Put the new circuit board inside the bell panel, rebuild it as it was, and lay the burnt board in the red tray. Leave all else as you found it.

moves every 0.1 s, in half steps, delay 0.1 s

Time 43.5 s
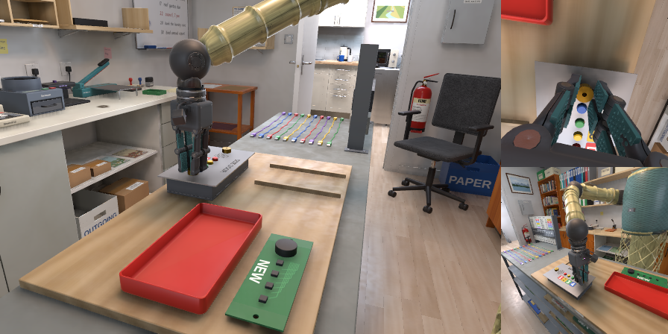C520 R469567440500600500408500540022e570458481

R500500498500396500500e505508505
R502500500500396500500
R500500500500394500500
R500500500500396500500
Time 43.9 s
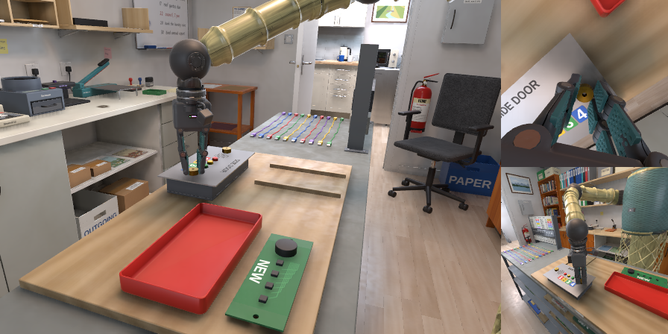C520 R469567440500600500407500464022e570461482

R500500500500396500500
R502498498500396500500
R500498498500396500500
R500500500500402500500
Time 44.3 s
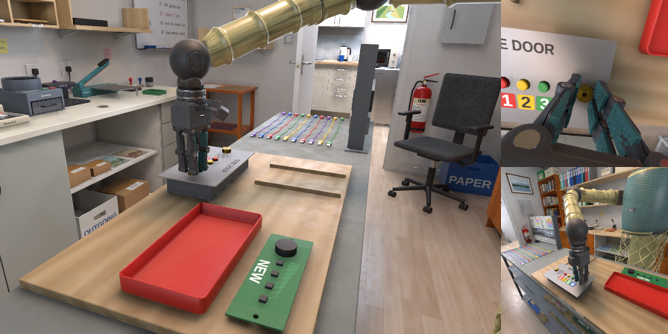C520 R469567440500600500459500409022e572464484

R500500500500438500500
hold
hold
hold
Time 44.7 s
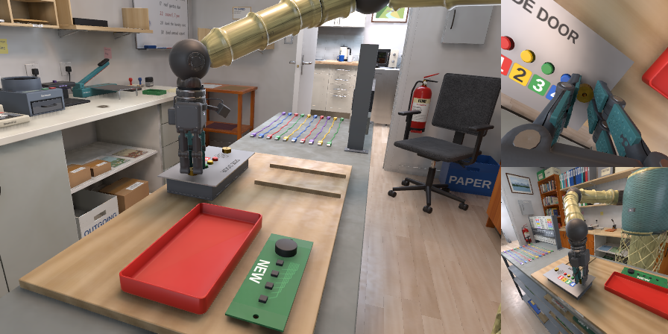C520 R469567440500600499495499400022e572466484

R500492500
R500486500
hold
hold
R500498500
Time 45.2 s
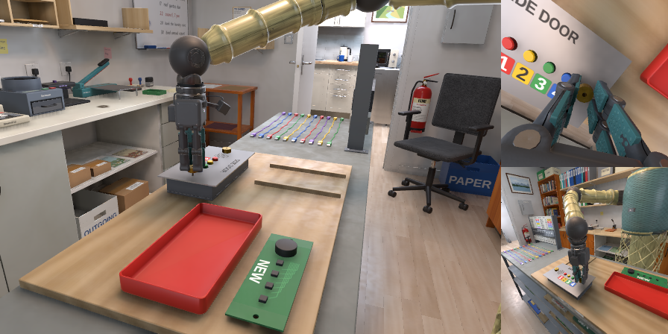C520 R469566440500600499495499400022e572465484

hold
hold
hold
R500490500500518500500
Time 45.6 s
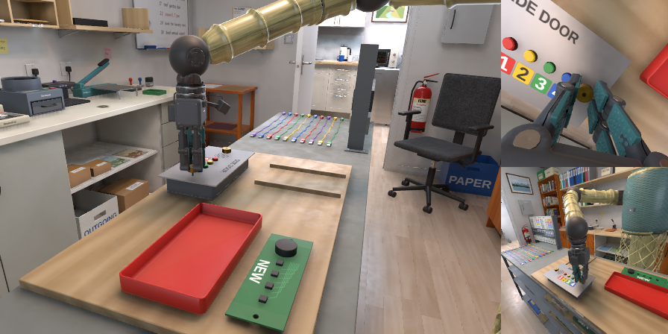C520 R469565440500600499495499400022e572465484

R503482504500540500500
R510480519500562500500
R517486535500582500500
R523494546500592500500
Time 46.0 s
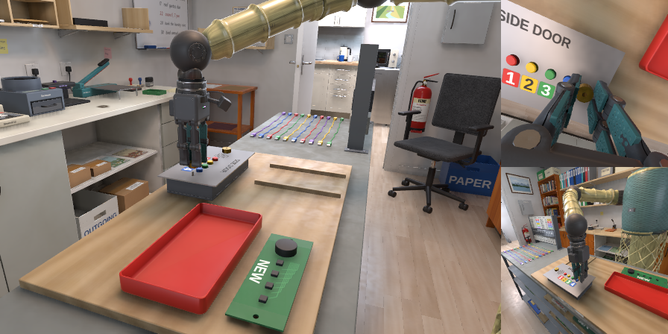C520 R470563442500600500468500405022e573462486

R526498550500594500500
R524500552500594500500
R524500552500594500500
R526500552500594500500
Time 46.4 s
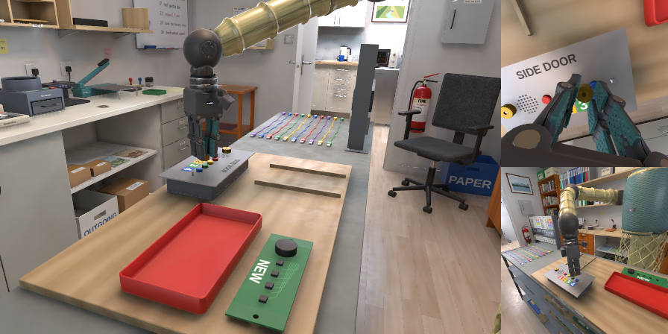C520 R475562453500600500415500448022e579458491

R526500552500596500500e524476520
R524500552500596500500e524476518
R524500550500594498500e521482516
R524498550500594498500e526480517
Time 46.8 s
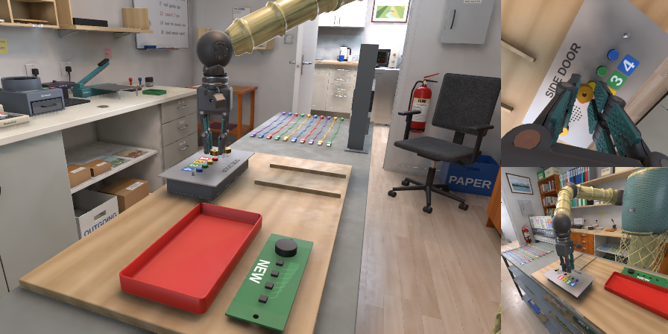C520 R480562464500600500401500516022e585454496

R526498552500596500500
R526500552500594500500
R527500554500594500500
R524500552500596500500
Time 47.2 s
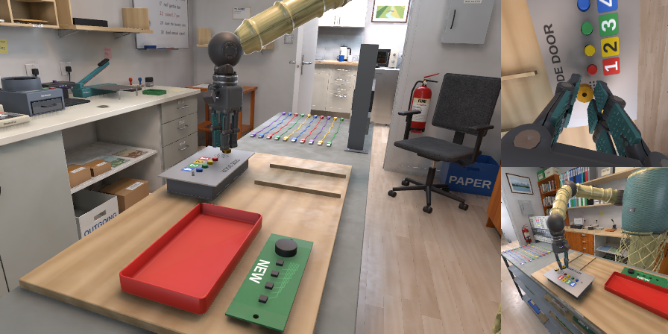C520 R486562475500600500436500577022e590450500

R524500550502596500500
R524500552502594500500
R524498552500594500500
R526500552500594500500e518480509
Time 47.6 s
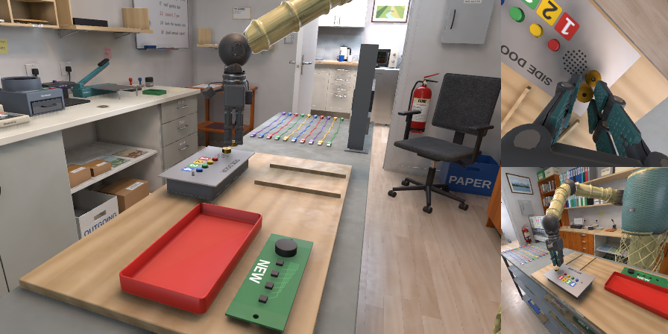C520 R491563487500600500502500600022e595446503

R526500552500596500500e515476505
R524498550500596500500e513476504
R524500550500594500500
R523504546500594500500
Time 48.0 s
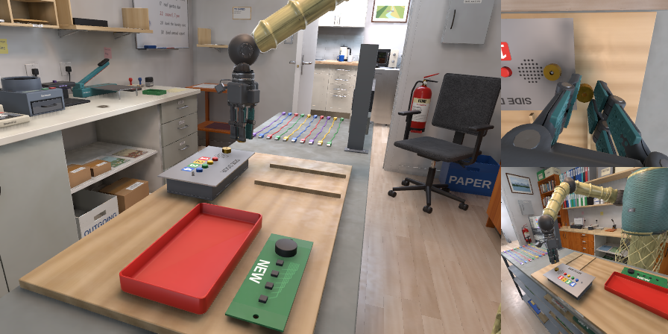C520 R497563498500600499567500574022e599442504

R522512541500594500500
R513528526502596500500
R504544511502594498500
R500550502500590500500
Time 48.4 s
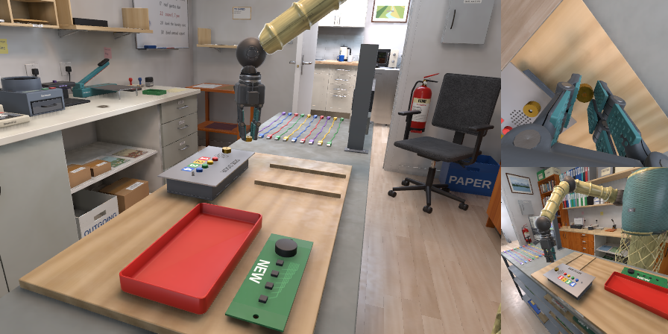C520 R501566507500600499599500512022e599439504

R500550500500584500500
R502538500500564500500e474504481
R500526500500540500500
R498520498502518502500
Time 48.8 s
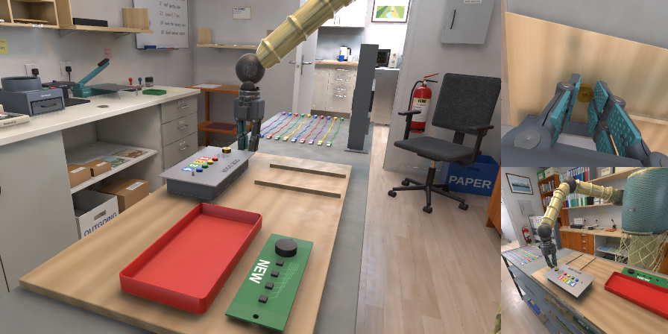C520 R501577507501600499589499454022e593442500

R500520498502506500500
R502512498
hold
hold
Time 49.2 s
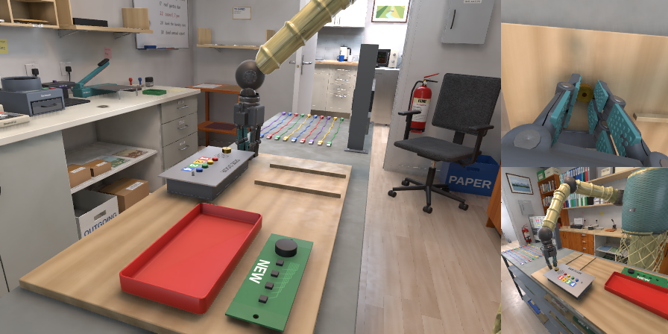C520 R501580507501600500585500447022e591444499

hold
R500500500
hold
R500500500498500500516
hold
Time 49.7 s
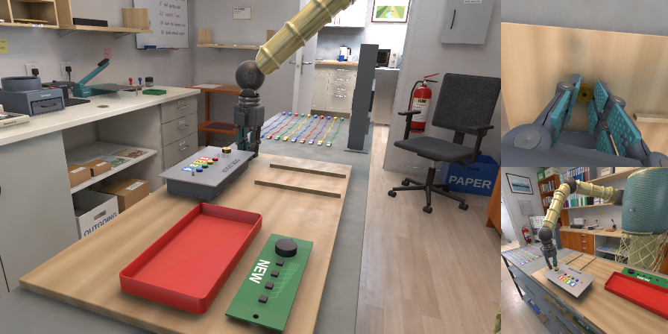C520 R501581507500600500585499447022e591444499

hold
hold
R500492498
R500480500
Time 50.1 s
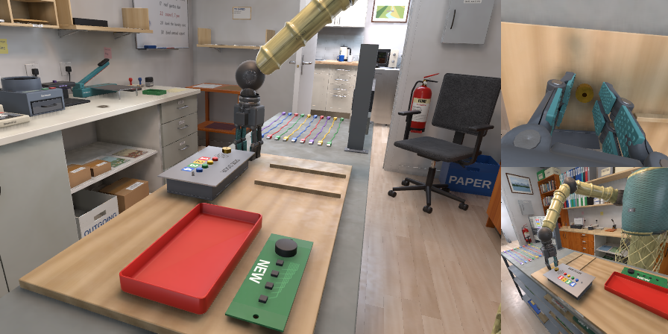C520 R501580507500600499585499447038e591444500

R500470500500502500500
R500468500500506500500
R500458500500512500500
R500444500500518500500
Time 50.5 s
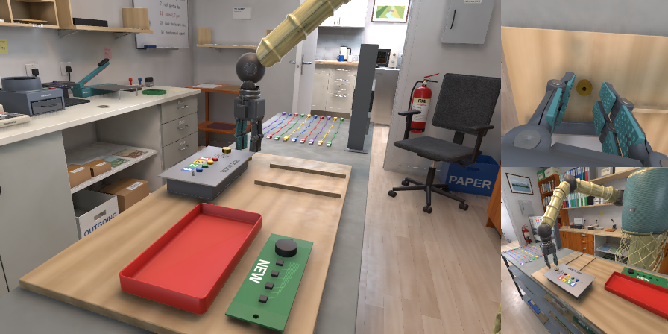C520 R501574507500600499583499444038e593440500

R495436493500524500500
R486440480500528500500
R471456463502530500500
R455478444500530500500
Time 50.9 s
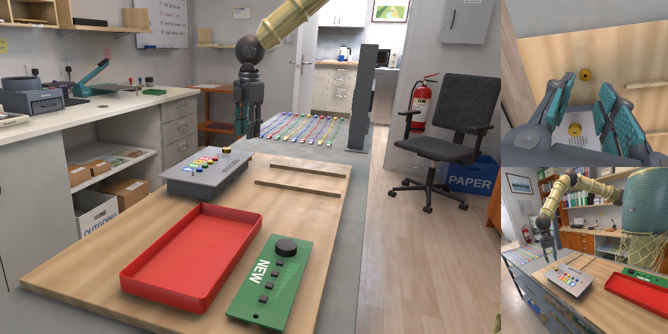C520 R499562505500600499571500430038e594431498

R449494434500528500500
R451500436500528500500
R459500447500522500500
R472500461500516500500
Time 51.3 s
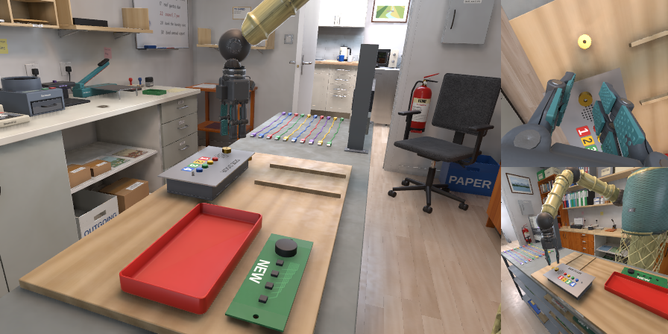C520 R489560491500600500555500416038e585428488

R484500479500510500500
R493498493
hold
hold
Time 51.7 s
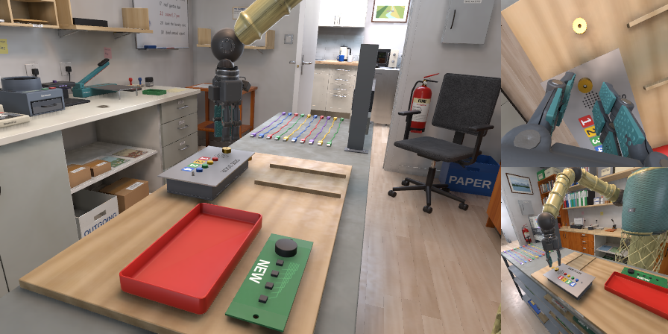C520 R486560488500600500549500413038e580429484

hold
R500508498500506500500
R502516498500512500500
R502526498500516500500
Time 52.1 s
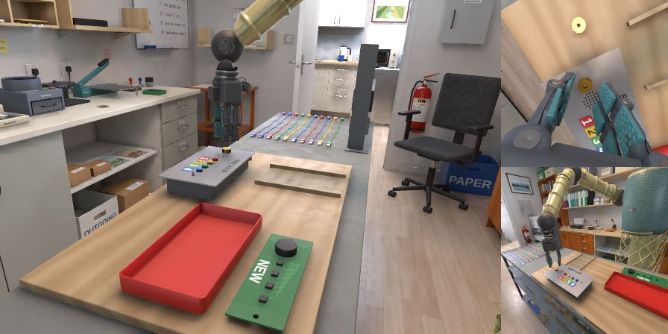C520 R486561487500600500547500412038e580429484

R502532498500518500500
R500532498500512500500
R500528498
R500518498
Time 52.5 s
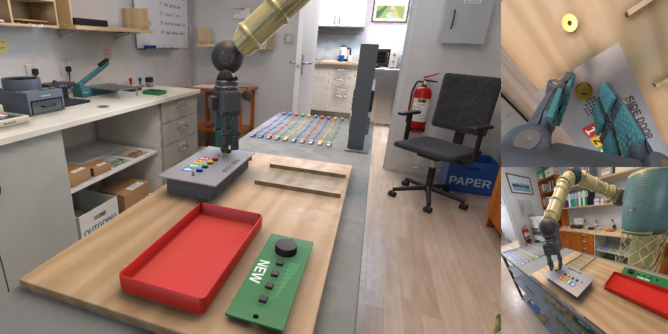C520 R486568487500600500538500407038e578432483

R500504500500500500500
R500498500
hold
R500500500500500500474
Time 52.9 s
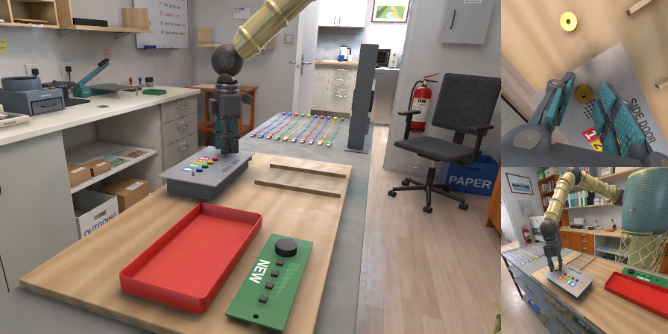C520 R486569487500600500538499407038e577434483

hold
R500498500500494500500
R500498498500456500500
R502498498500414500500
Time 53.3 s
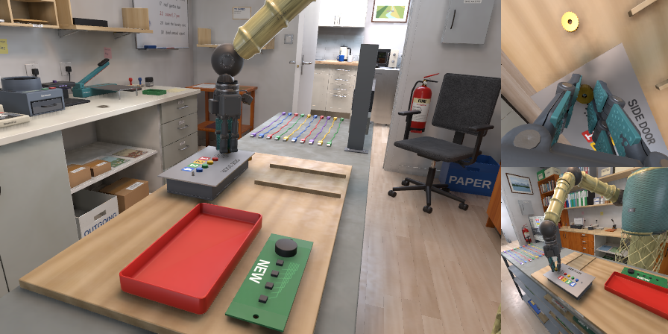C520 R486569487500600500543500410021e577434483

R502500498500394500500e520524531
R502500498500390500500
R500500498500390500500
R500500498498390500500
